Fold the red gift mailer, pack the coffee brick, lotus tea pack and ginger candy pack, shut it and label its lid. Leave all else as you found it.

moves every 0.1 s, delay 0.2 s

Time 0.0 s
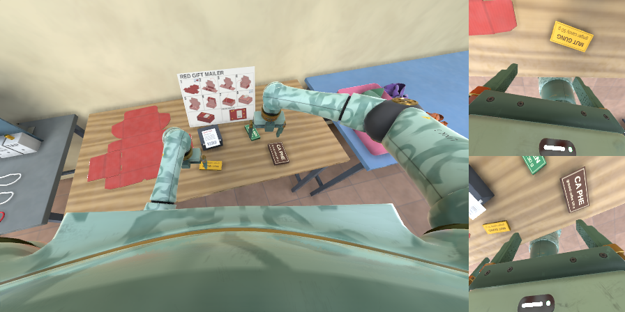C562 R530645351500600500600500502110e581567305 L450663322501600501600499503110e442613250

hold
L500498501501500500500
L499493508503500500500e494500504
L499484518506500500500e485499510
L499473528510500499500e475497516
L500463533513501498500e466494520
R500499499 L503456533514503497500e458490524
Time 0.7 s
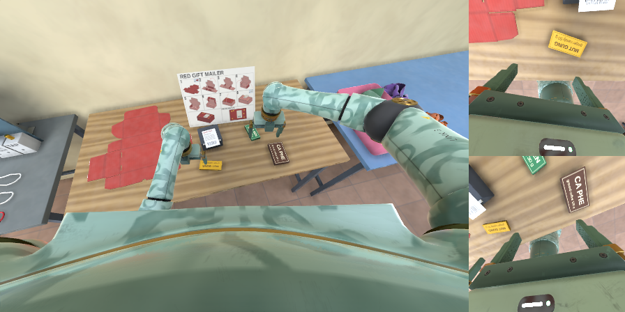C562 R530645351500600500600500502110e581567305 L450656329501600510600499503110e436612254

L505454528513504497500e451485527
L505455517510504497500e445479528
L503460504506504497500e442472526
L499469490501504497500e442465522
L492478477495503498500e443460517
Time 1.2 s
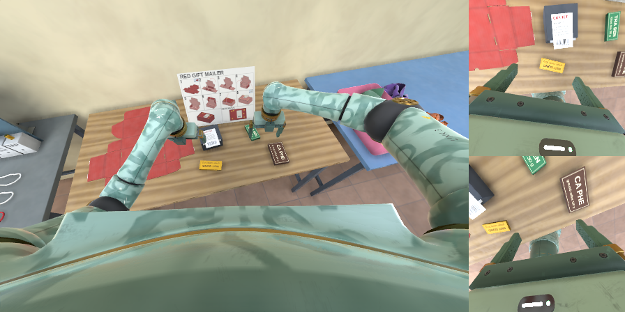C562 R530645351500600500600500502110e581567305 L452635341505596528600495497110e416606265

L485486467491500500500e447457511
L478492460488497502500e453457505
L474496458486494502500e459460500
L474497459486493502500e466464497
L477498464488493503500e475470496
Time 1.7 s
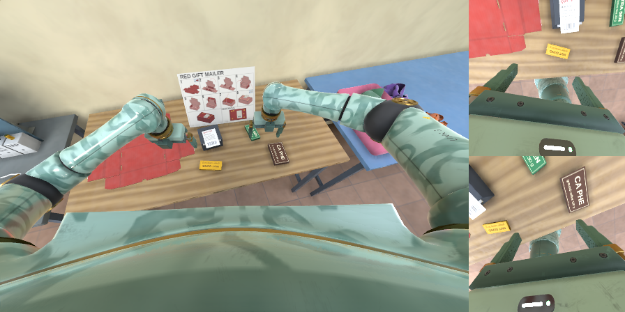C562 R530645351500600500600500502110e581567305 L445627325505598517600496498110e388586272

L482498472490494502500e483478495
L489498482493496501500e490487497
R500500500 L495499492
hold
hold
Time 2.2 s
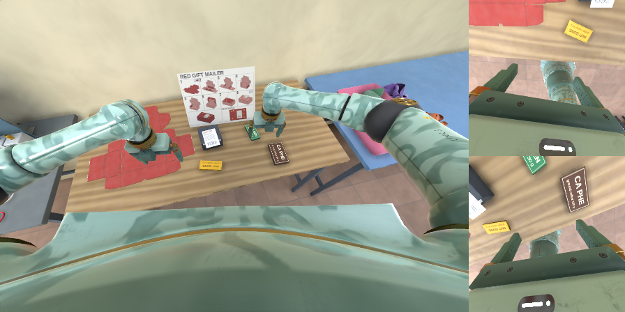C562 R530645351500600500600500502110e581567306 L435625311500600500600500509110e375571270

hold
hold
B501505502
B504516506
B507528510
B510539513
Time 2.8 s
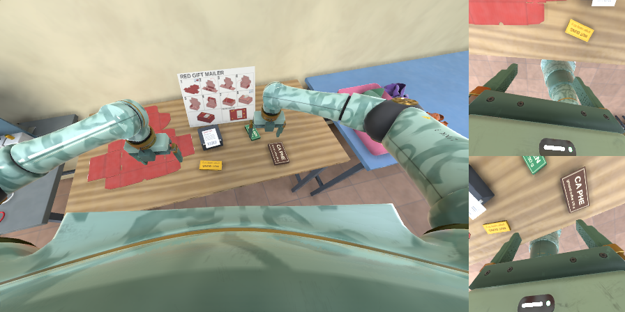C562 R530645351500600500600500502110e580567306 L435625311500600500600500508110e374571270

L496501500 B512548516
B512552518
B512553519
B512551518
B511545516
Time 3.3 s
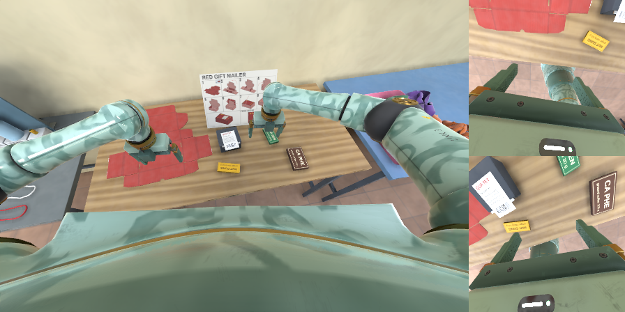C562 R530645351500600500600500502110e578567306 L435626311500600500600500508110e372571269

B509536512
B506525508
B503512504
B503509504
B507518507
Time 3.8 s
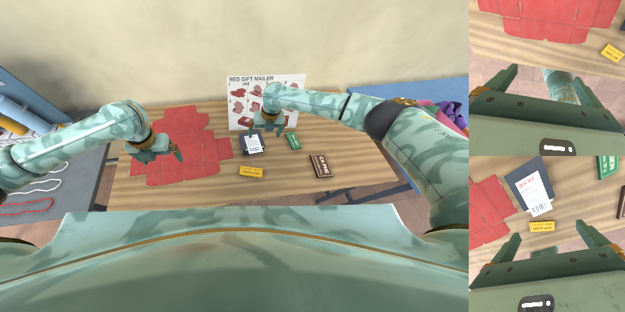C562 R530645351500600500600500502110e582567305 L435626311501600500600499508110e376571269

B512531511
B515543515
B518551518
B519555519
B519554519
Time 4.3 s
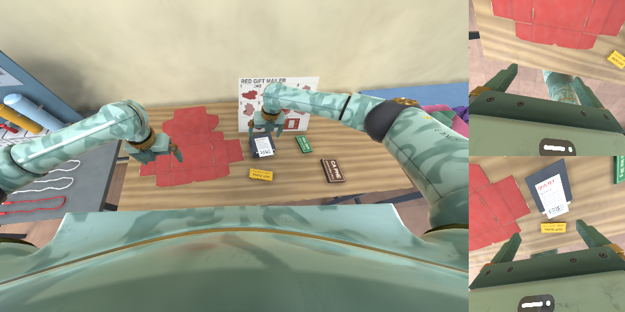C562 R530645351500600500600500502110e577567307 L435626311500600500600500508110e372571270

B517550518
B515542515
B511530510
B506516506
hold
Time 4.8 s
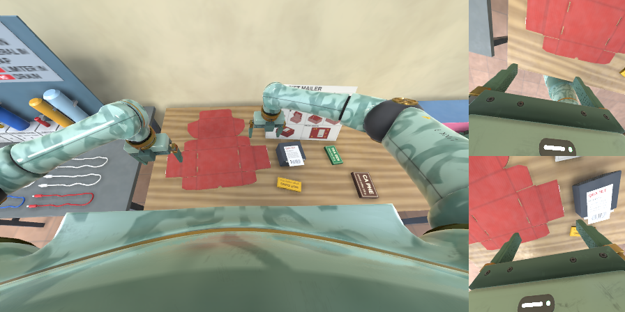C562 R531645351500600500600500502110e581567306 L436626311501600500600499508110e375571270

hold
hold
hold
hold
hold
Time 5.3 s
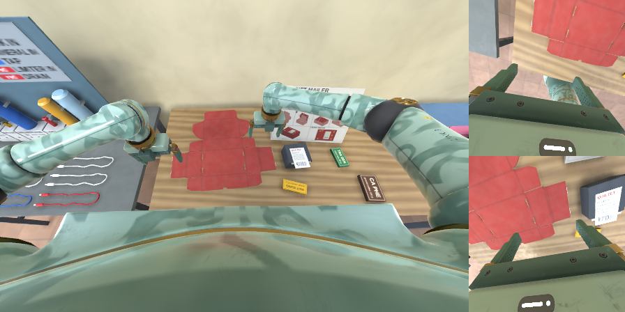C562 R530645351500600500600500502110e580567306 L435625311500600500600500508110e375571270

hold
hold
L500501500
R499499500e502501501 L499504500e499500502
Re503503501 L500506499e498500503
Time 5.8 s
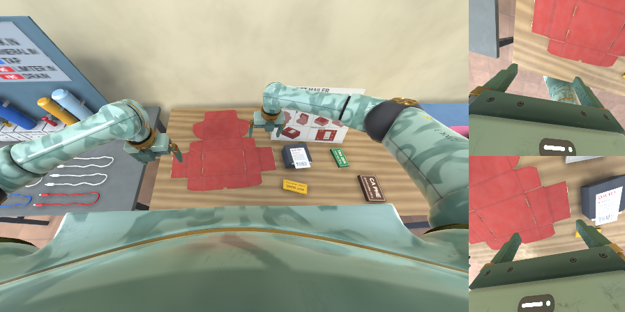C562 R530645351500600500600500502110e581567306 L435625311500600500600500508110e375571270

Re504504501 L500507500e498503503
Re504505502 L500509500e498506503
R500499499e505506502 L500513499e498509503
R500498500e505507503 L500515499e499511502
Re505507503 L500515500e499512503
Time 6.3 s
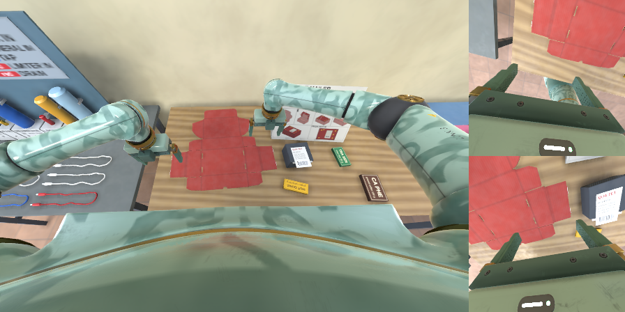C562 R530640351500600500600500502110e583565306 L435625310500600500600500508110e374569271

Re505508504 L500517500e499514503
Re505509504 L501519500e499516503
R500499500e505509504 L500520500e499517503
Re506509504 L500521499e498518502
Re505510504 L500521499e498519502
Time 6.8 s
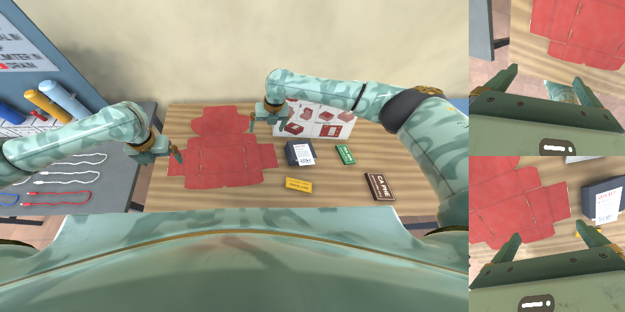C562 R530631350500600500600500502110e585560306 L435626309500600500600500508110e374567271

Re505510504 L500522500e499519503
Re505509504 L500522500e499519503
Re505509504 L500522500e499520502
Re504509504 L500521500e499519502
Re504508504 L500520499e499518503
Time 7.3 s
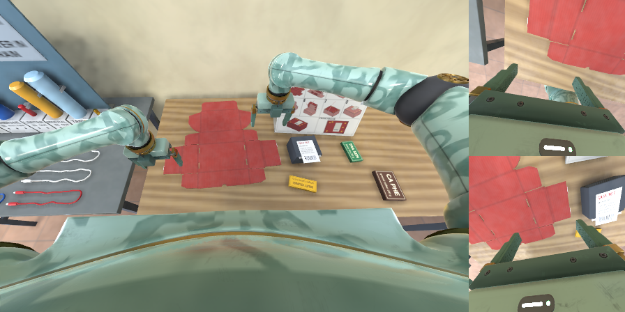C562 R530619347500600500600500502110e589554307 L435627307500600500600500509110e373567270

Re504508505 L500519499e498518503
R501500500e504509505 L500519500e498519504
Re504510505 L500517500e498519504
R500500500e503508504 L500515500e498516503
Re502506503 L500513499e499513503
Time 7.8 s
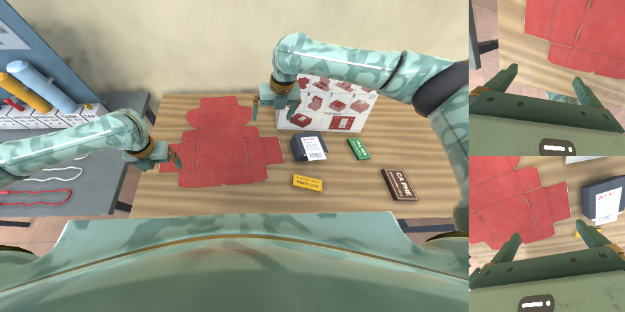C562 R530607345500600500600500502110e591547306 L435626304500600500600500508110e372566269

R500500499e502505503 L500511499e499510502
Re501505502 L500509499e499508502
L500507500e500506502
L501505500e500504502
hold
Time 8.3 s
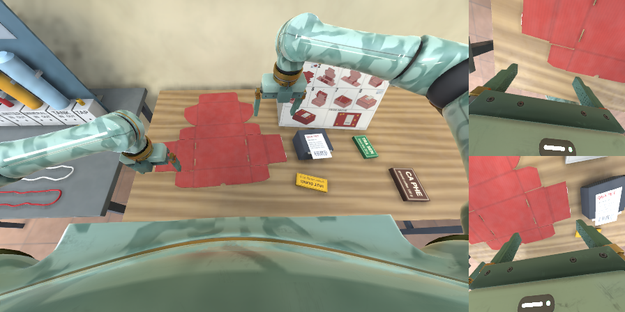C562 R530600342500600500600500502110e592543305 L435625302500600500600500509110e371564268

hold
R501503497500499500460 L500500499500500500460
R503514484501499500460 L500501499500500500460
R507524470501498500460 L500501500500500500460
R509529464500498500460
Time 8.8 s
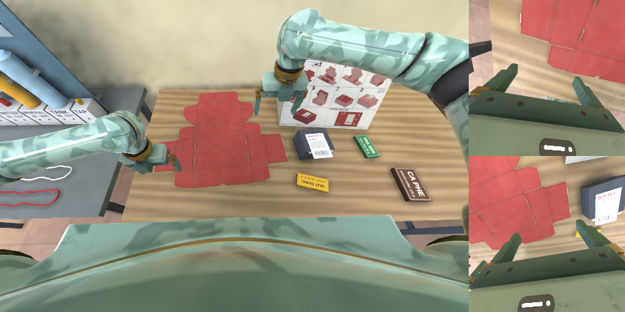C562 R530600342500600500600500502109e592542305 L435625302500600500600500509110e371563268

R509530463500498500460 L500499499
R508530463500498500460
R507530463500498500500 L500500500500500500460
R508531463500498500500 L500500500500500500460
R508528466500498500500 L500500499500500500460
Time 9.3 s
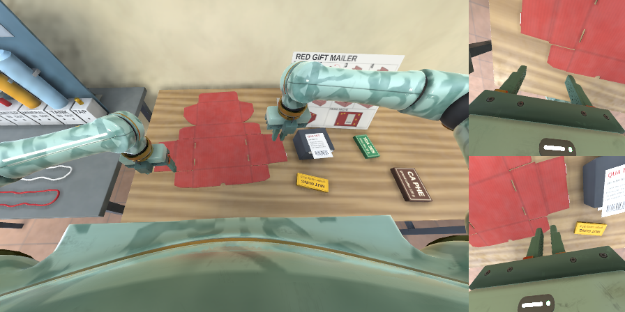C562 R535616322500600501600500506000e603552297 L435625302500600500600500509070e371563268

R505517478 L500500499500500500471
hold
hold
hold
hold
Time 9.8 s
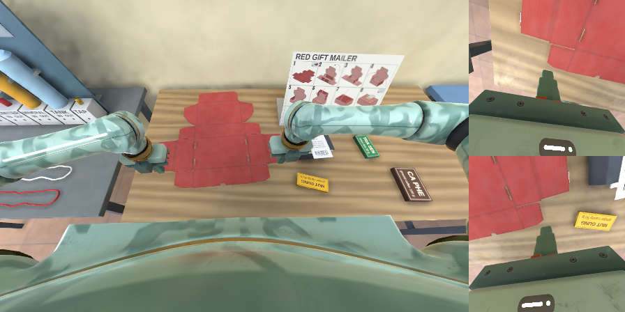C562 R537626310500600501600500508000e606557293 L435625302500600500600500509000e371563268

R501521502 L496519503
R503542505499500500500 L491539507
R503549506 L489546507
R503546506 L490544506
R503543503500500500500 L493542503
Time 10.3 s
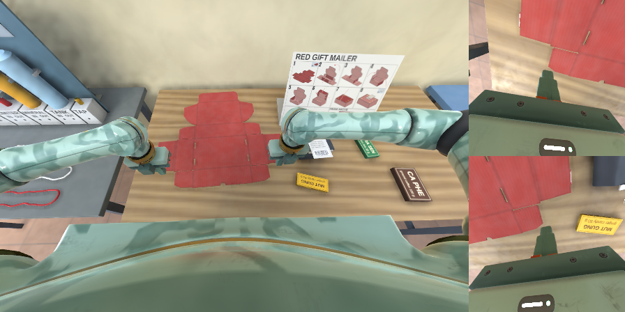C562 R538637312500600500600500508000e604565291 L433636304500600499600500509000e372568266

R502538500 L496538501
R501528500 L498528500
R500516500 L500516500
R500502500500500500510 L500496499500500500500
R499502500500500500505
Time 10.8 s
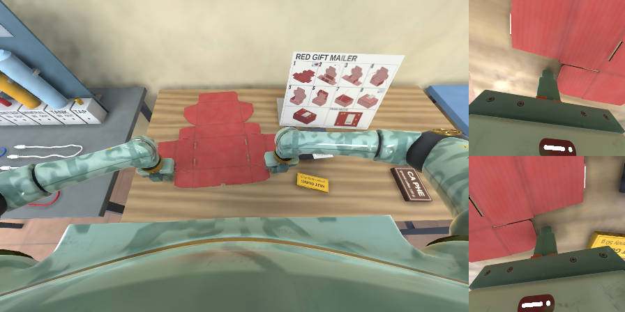C562 R539654313500600499600500509000e601572290 L430654305500600500600500508000e375575265

R500500500500500500500
hold
R500500500
R500501500 L500500500
R500506501 L500504501
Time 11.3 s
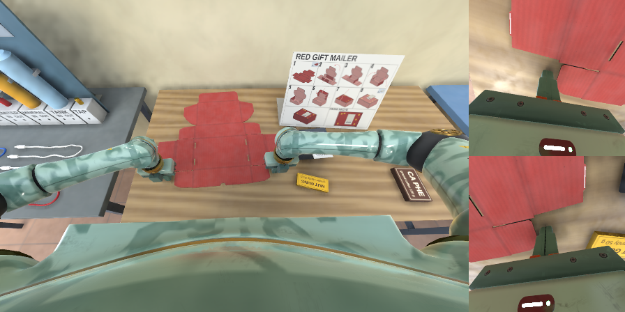C562 R539654313500600499600500509000e601572290 L430653305500600500600500508000e375575264

R500511501501501500500 L500508501
R500512501
hold
R500512501500500500500
hold
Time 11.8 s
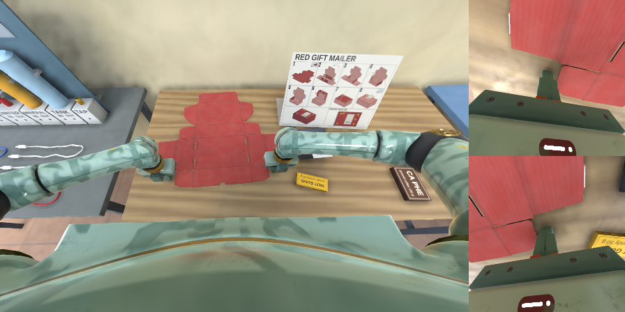C562 R539655314500600500600500508000e600572290 L430654306500600500600500508000e376575265

R500511501 L501505500
R498507501 L503503501
R495503501 L507502501
R490502501 L512501502
R486501501 L514500502
R490501501 L510500501
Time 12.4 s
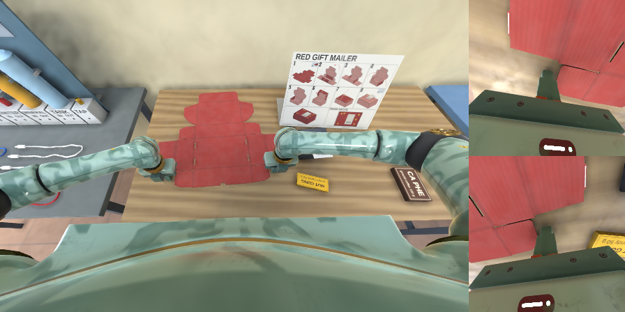C562 R537654313501600500600499508000e599573291 L432654305500600500600500508000e377576266

R496498500 L504497501
R497489500 L505488501
R495479500 L507479500
R490474499 L510475500
R490479498 L509479500
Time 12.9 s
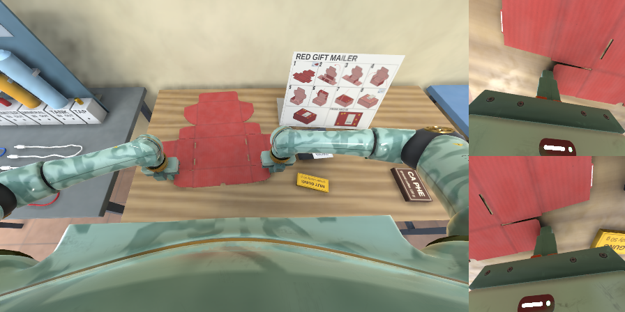C562 R535650313501600500600499508000e599571292 L435650305499600500600501508000e377575267

R500497500 L500497500
R510515501 L490515499
R510523501 L491522499
R503521500 L496520499
R497512499 L502512500
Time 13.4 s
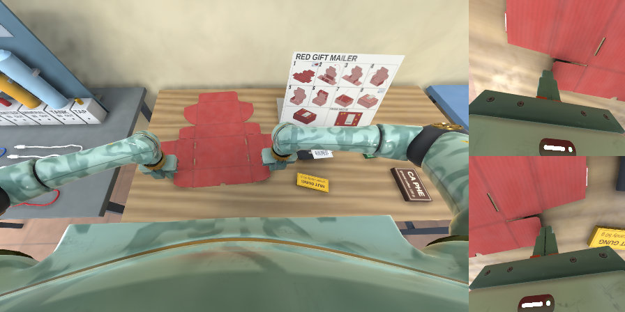C562 R536651313501600500600499508000e600571291 L433650305500600499600500509000e376575266

R495501499500500502500 L505501501501500499500
R492489499500500507500 L509489501501500493500
R488480498499500513500 L513481500501500487500
R483479497498500517500 L517480500502500484500
R480483497498500518500 L521482500502501483500
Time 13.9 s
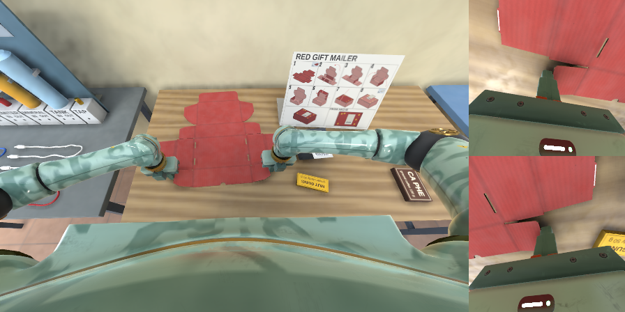C562 R534651313494600500600506508000e600572290 L435651306506600500599494509000e376575265

R475484497498500517500 L526484501501501482500
R471487496499500515500 L530487502501500484500
R470489497500500509500 L530489503501500491500
R469493496 L531493502
R469500497500500500500 L531500502500500500500
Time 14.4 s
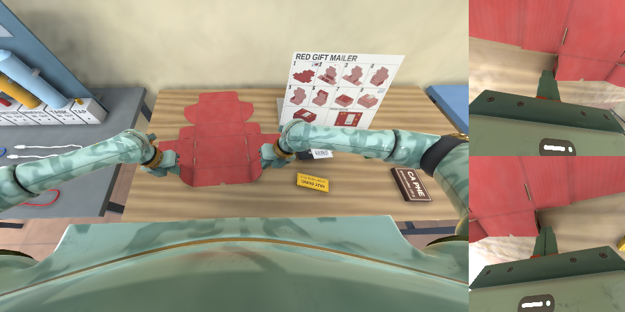C562 R522642312466594498594534507000e605571286 L447642307534594503594466508000e373572262

R470507498500500498500 L530507503500500502500
R473513497500500497500 L527513502500500503500
R478518497500500497500 L522518502500500503500
R484521498501500496500 L516522500500500504500
R492516499501500495500 L508516500499500506500
